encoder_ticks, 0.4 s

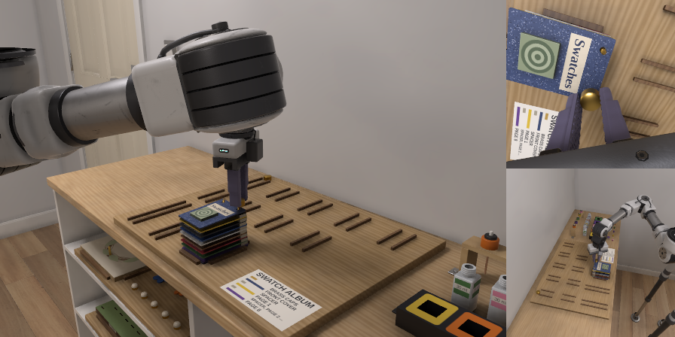R joints 69 103 -90 128 -79 82 -61, 616 -31 120, 0 0 -100, 88 48 0, 21. Torso joints 644. Base. Camera 127 -674 448, 60 73 -32, 77 -64 -2
2836,3221,1026,3502,1147,2984,1353,21,644,0,0,2048

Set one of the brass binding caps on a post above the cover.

2832,3216,1014,3505,1135,2977,1359,0,644,0,0,2048
